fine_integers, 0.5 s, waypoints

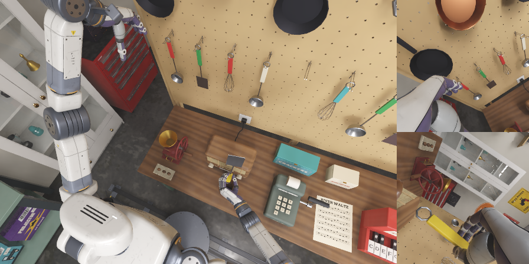R 436 -221 388, 96 25 -15, -25 97 0, 17, tips 16 31 124, 21 63 125, 4 62 125, -12 56 121, -28 58 110. L 570 163 967, 0 0 -100, -100 0 0, 96, tips 15 12 123, 21 -106 124, 4 -106 125, -13 -107 122, -28 -104 102. Camera 196 -269 1392, 36 26 -90, 41 -91 -10
43571,-22053,38820,-2179,17077,1856,1664,1614,3065,12424,2095,6289,12516,352,6168,12527,-1248,5585,12101,-2756,5833,10955,56966,16342,96663,-22217,22210,0,9600,1505,1196,12310,2111,-10563,12424,395,-10617,12530,-1256,-10691,12154,-2816,-10436,10223

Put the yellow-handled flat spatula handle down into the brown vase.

43638,-21990,38216,-2204,17098,1873,186,1514,4665,11924,2010,5359,12237,407,5304,12158,-1247,5587,12101,-2755,5828,10956,56986,16339,96654,-22220,22214,-3,9600,1505,1196,12309,2111,-10563,12425,395,-10617,12530,-1256,-10691,12154,-2816,-10436,10223
